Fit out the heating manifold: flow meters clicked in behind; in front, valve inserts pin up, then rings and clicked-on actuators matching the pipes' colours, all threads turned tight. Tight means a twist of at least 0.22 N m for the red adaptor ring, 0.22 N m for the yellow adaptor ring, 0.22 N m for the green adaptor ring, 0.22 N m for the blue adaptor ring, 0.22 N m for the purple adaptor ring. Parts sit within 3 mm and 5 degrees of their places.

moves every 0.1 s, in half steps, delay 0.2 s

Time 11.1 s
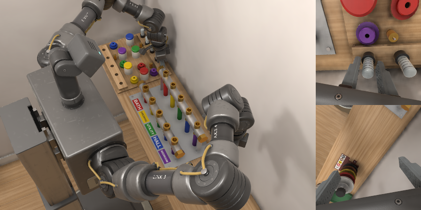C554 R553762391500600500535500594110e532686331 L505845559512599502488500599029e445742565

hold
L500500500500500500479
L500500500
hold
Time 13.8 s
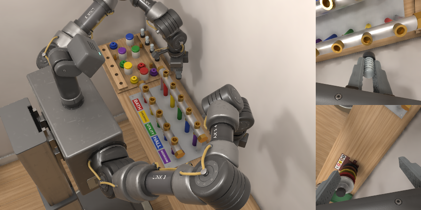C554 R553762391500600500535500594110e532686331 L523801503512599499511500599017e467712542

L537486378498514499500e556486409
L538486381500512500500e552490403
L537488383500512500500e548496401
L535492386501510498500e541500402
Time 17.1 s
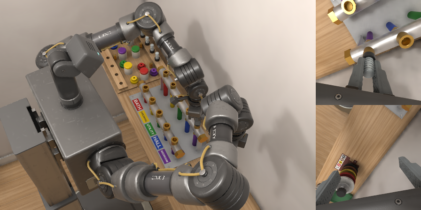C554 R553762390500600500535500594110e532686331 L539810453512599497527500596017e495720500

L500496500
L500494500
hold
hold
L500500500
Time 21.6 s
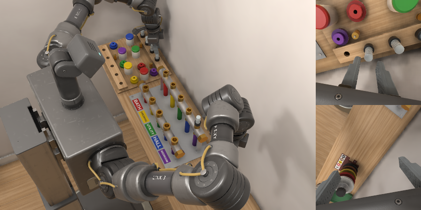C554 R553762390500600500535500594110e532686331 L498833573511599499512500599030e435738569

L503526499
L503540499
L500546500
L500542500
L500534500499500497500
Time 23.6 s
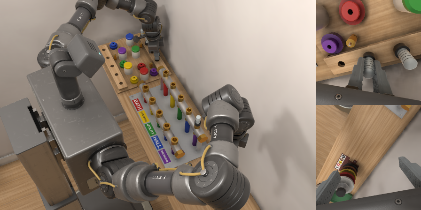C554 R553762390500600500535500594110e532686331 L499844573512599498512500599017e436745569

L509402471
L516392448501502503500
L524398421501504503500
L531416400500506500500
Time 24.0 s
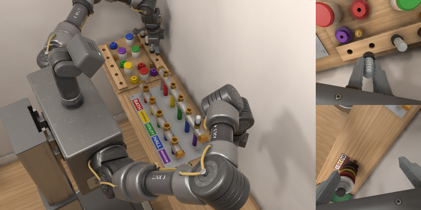C554 R553762391500600500535500594110e532686331 L500828570513599498512500599017e434735569

L535438386500506500500e543456473
L538452379499506502500e557460466
L538464375497506501500e564468460
L540466371498506499500e569472454
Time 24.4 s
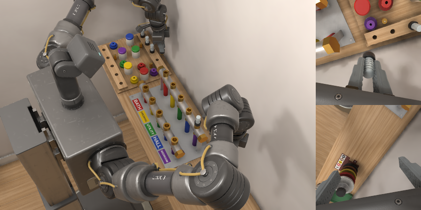C554 R553762390500600500535500594110e532686331 L506810551513599499516499599017e440724564

L539468373e571472448
L538470375500504500500e574472441
L539470373499506502500e576474433
L539470373497506501500e573474425
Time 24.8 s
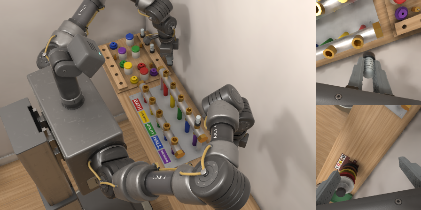C554 R553762390500600500535500594110e532686331 L514803525512599498519499598017e454718555

L540468371498506499500
L538470375500506500500
L537478377500506500500
L538492381
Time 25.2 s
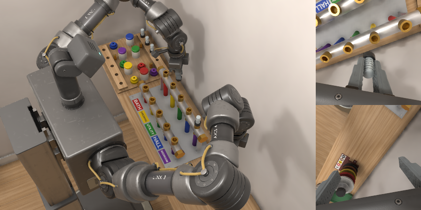C554 R553762390500600500535500594110e532686331 L523797498512599497523500597017e470712539

L531520406e550510428
L520546436498502499500e539524452
L509552469
L501544492
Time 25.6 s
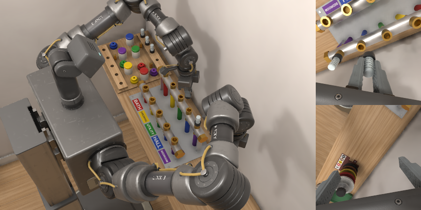C554 R553762390500600500535500594110e532686331 L530794476511599497525500597017e483711521

L499524502
hold
L500500500
hold
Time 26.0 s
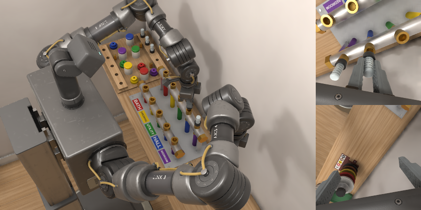C554 R553762391500600500535500594110e532686331 L532804470511599496526500597017e487717518

hold
L499502502
L499506502
L500508500
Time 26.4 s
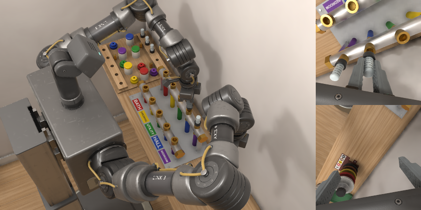C554 R553762390500600500535500594110e532686331 L532804470512599497526500597017e487717518

L500510500
L498514499
L498516499
L500518500501500498500
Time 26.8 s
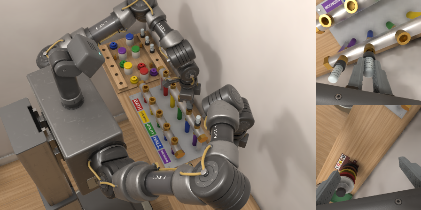C554 R553762390500600500535500594110e532686331 L532806470512599497526500597017e487718518

L500516500
L500516500
L501520498
L500526500
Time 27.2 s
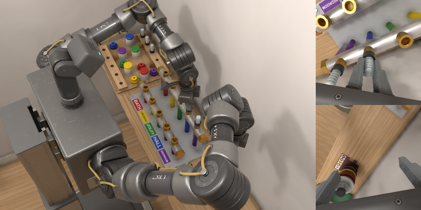C554 R553762390500600500535500594110e532686331 L531809470512599497526500597017e488720518

L500532500
hold
L501532498
hold
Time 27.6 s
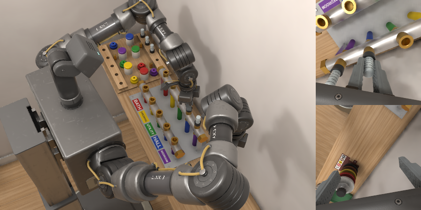C554 R553762390500600500535500594110e532686331 L531809470513599497526500597017e488721518

hold
L501520498
L501510498
L501502498
L501498498
L501496498
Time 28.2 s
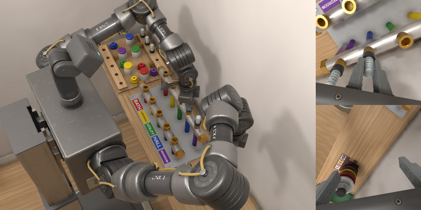C554 R553762390500600500535500594110e532686331 L531809470512599497526500597017e488721518

hold
hold
L500500500
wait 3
L500500500500500500513
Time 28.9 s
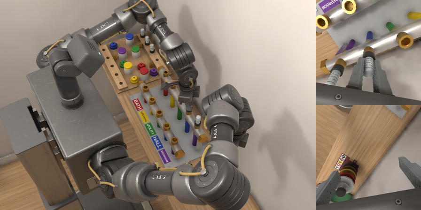C554 R553762390500600500535500594110e532686331 L531809470512599497526500597017e488721519

hold
hold
hold
hold
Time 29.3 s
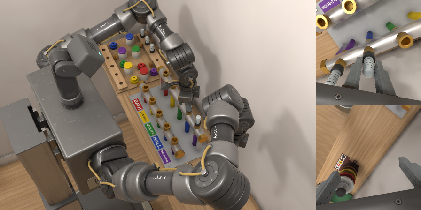C554 R553762390500600500535500594110e532686331 L531809470512599497526500597030e488721519

hold
L500482500
L501464498
L500446500
L497442507499500502500
L489450530
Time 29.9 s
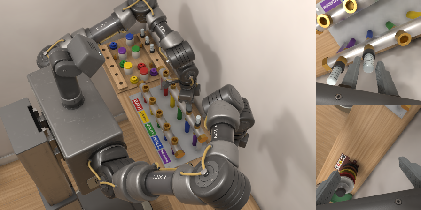C554 R553762390500600500535500594110e532686331 L532806470512599497526500597030e487719518

L481472557
L472496588500498500500e455494567
L465518609e445506585
L461530618500496500500e440518590
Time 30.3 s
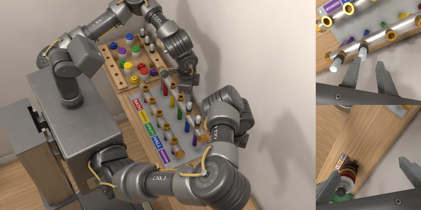C554 R553762390500600500535500594110e532686331 L530796476512599497526500597030e482713523

L461534618e438524586
L461534618502496501500
L462534621502496501500
L460532620500496500500
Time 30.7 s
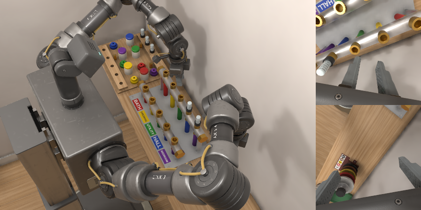C554 R553762391500600500535500594110e532686331 L522801499512599497524500597030e470716541

L460532620500496500500e427526562
L460534620502496501500e429522552
L462532619502496501500e432524544
L462532619500496500500e434528541
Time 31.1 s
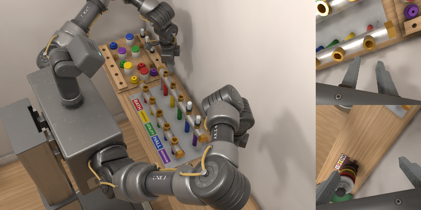C554 R553762390500600500535500594110e532686331 L513808525512599497521500598030e454722556

L463532617500496500500e439526534
L461534623502494501500e443526529
L459534622e450526524
L461532618500496500500e457520518
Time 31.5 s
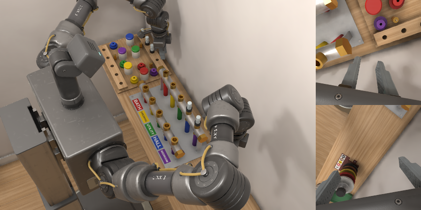C554 R553762390500600500535500594110e532686331 L505815550512599497518501598030e440727565

L461534616501496498500
L468540602503496499500
L475548581
L484546550
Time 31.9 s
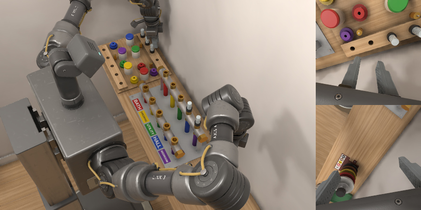C554 R553762390500600500535500594110e532686331 L497822575512599497515501599030e431732569

L492538523
L498522505
hold
hold
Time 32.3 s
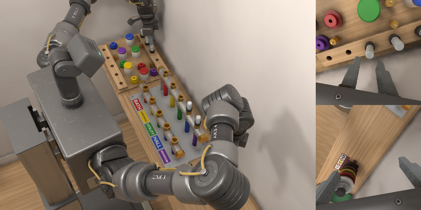C554 R553762391500600500535500594110e532686331 L493832587512599498515500599030e430738570

hold
L500512500
L500528500
L500542500
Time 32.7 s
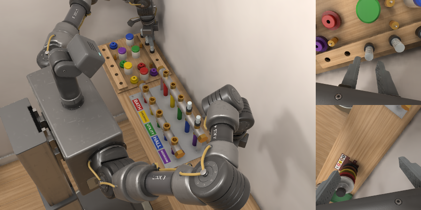C554 R553762390500600500535500594110e532686331 L493832587512599499514500599030e430739570

L500544500
L500542500
L500534500
L500520500
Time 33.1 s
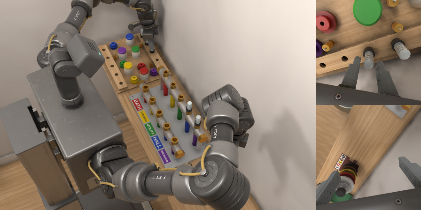C554 R553762390500600500535500594110e532686331 L493839587512599499514500599030e432744570

hold
hold
L500498500500500500479
hold
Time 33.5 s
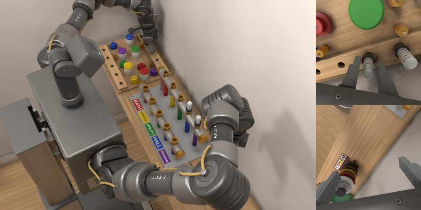C554 R553762390500600500535500594110e532686331 L493845587512599499514500599030e432747570

hold
hold
hold
hold
hold
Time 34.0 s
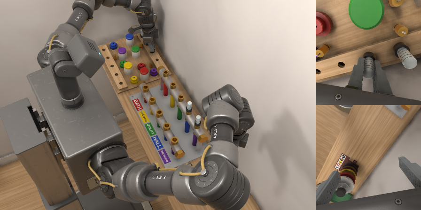C554 R553762390500600500535500594110e532686331 L493845587512599499514500599017e432746570

hold
L501484498
L501466498
L500444496
L501428487
L508412466
L517404442500502500500
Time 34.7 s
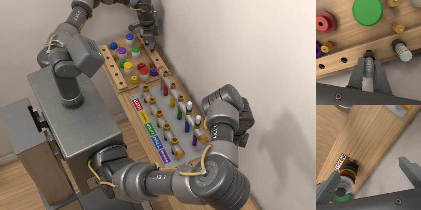C554 R553762391500600500535500594110e532686331 L493840587512599499514500599017e431743570

L527412416e509446489
L532430398499504502500e522452486
L536446385e534462482
L538456379e542468479
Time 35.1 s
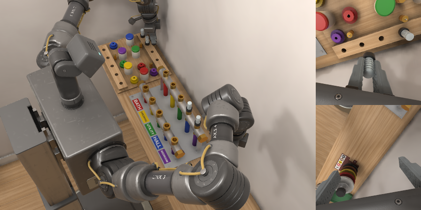C554 R553762391500600500535500594110e532686331 L496820576512599499515499599017e429733570

L537462378497502501500
L537462378497504501500
L537464378
L537462377498504499500e568454451
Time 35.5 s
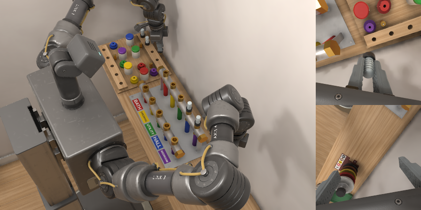C554 R553762390500600500535500594110e532686331 L504809551512599499517499599017e438725565

L537462377e567442442
L537460378500502500500e567450438
L537462378500502500500e569462434
L537464378500504500500
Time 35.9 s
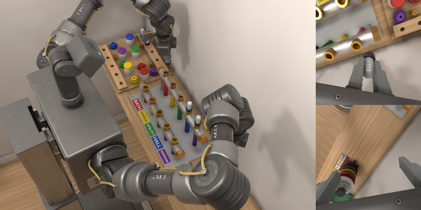C554 R553762391500600500535500594110e532686331 L511803529512599498519500598017e452717556

L534474384
L532490389498502499500
L525518415
L518542445
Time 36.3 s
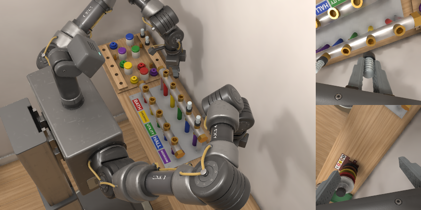C554 R553762390500600500535500594110e532686331 L520795500512599498521499598017e467710541

L509548475e528526482
L503542493
L498524499
hold
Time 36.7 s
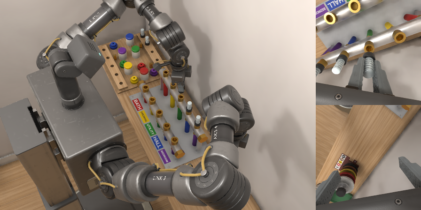C554 R553762390500600500535500594110e532686331 L524801487512599498521500598017e476714533

hold
hold
L501502503
L501506503500502500500
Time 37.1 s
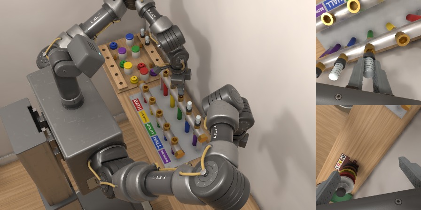C554 R553762390500600500535500594110e532686331 L524804487512599497521500598017e477716533

L499508502
L500510500
L500514500
L500516500
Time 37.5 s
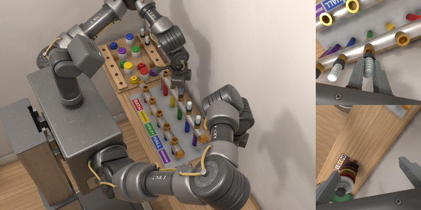C554 R553762390500600500535500594110e532686331 L524805487512599497522500598017e477716533

L500516500
L500516500
L498516499
L500516500
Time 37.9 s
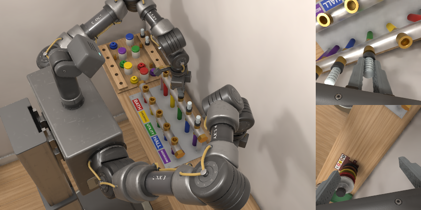C554 R553762390500600500535500594110e532686331 L524808487512599497522500598017e478719533

L500522500
L500526500
L500528500
hold
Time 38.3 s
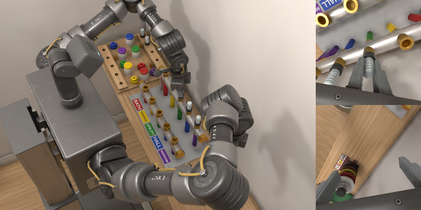C554 R553762390500600500535500594110e532686331 L524809487513599498522500598017e479720533

hold
L500516500
L500506500
L500500500
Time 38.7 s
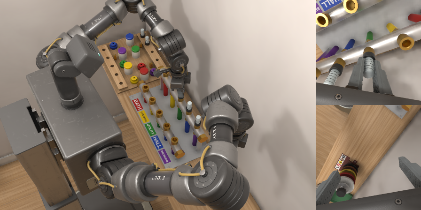C554 R553762390500600500535500594110e532686331 L524810487513599498522500598017e479720533

L500494500
hold
hold
L498500499500500500500
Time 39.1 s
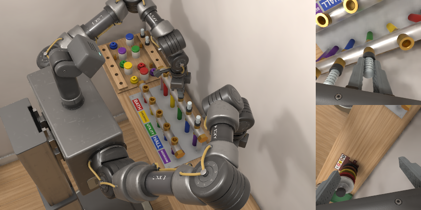C554 R553762390500600500535500594110e532686331 L524810487512599497522500598017e478720533

hold
hold
hold
L498500499500500500513
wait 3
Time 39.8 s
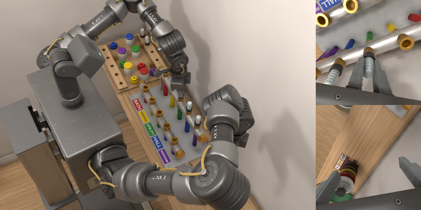C554 R553762390500600500535500594110e532686331 L524810487513599497522500598017e479720534

L500500500
hold
hold
L500482500499500502500
L500462500
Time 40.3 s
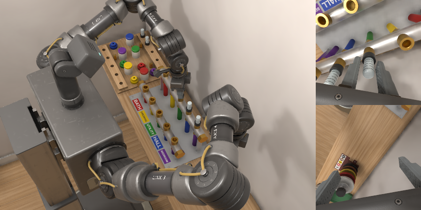C554 R553762390500600500535500594110e532686331 L524810487512599497522500598030e479720533

L499446502
L497442507
L491452525
L484470550
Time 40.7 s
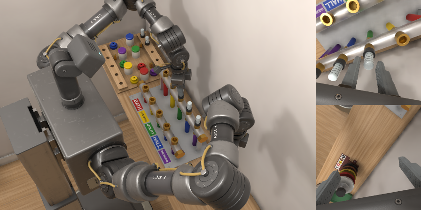C554 R553762390500600500535500594110e532686331 L524805487512599497522500598030e477716533

L475496581500498500500e450498552
L467518604500496500500e440510565
L463532613500496500500e436522570
L461538616500496500500e432530568
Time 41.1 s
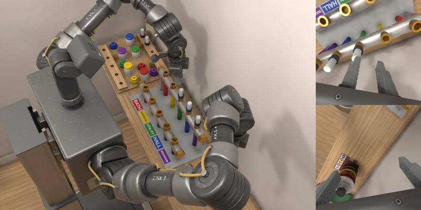C554 R553762390500600500535500594110e532686331 L521797497512599497522500598030e469712540

L463538617500494500500
L463536617
L462536615502496501500
L461538616502494501500e435528543
